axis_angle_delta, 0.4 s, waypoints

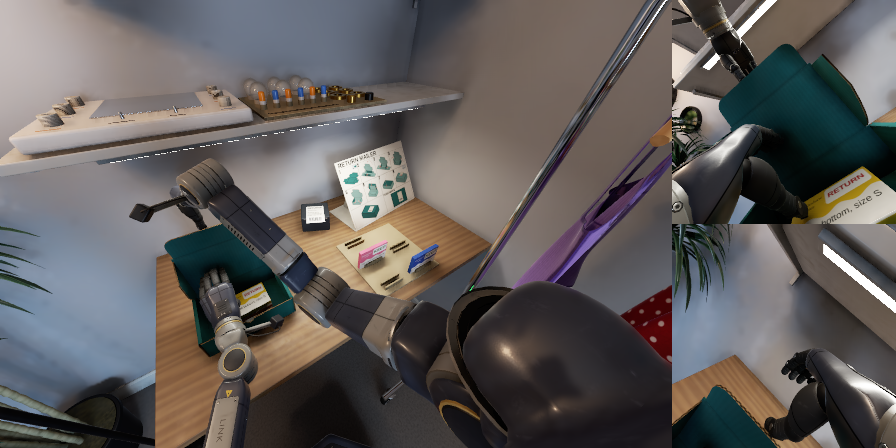R 675 35 297, 30 9 -95, 91 28 32, 66, tips 15 8 124, 21 88 125, 4 88 125, -12 89 122, -27 90 109. L 586 30 98, 81 1 -59, -59 -1 -81, 91, tips 16 2 126, 21 -104 125, 3 -103 125, -13 -104 121, -28 -102 104. Base. Camera 101 -44 652, 66 -40 -64, -52 -86 0

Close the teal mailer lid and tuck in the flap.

right position: -5.1 -0.1 -1.6; rotation: -0.23 0.97 -0.05 2.6; gripper: 7.0; thumb: 0.0 -0.4 0.0; index: 0.0 0.0 0.0; ring: 0.0 0.0 0.0; little: 0.0 0.0 0.0
left position: 0.3 0.2 -1.5; rotation: 0.91 0.10 0.41 0.7; gripper: 9.6; thumb: 0.4 3.1 -1.2; index: 0.0 -0.1 0.0; middle: 0.1 -0.2 0.0; little: 0.0 -0.2 0.0
base: 0.0 0.0 0.0
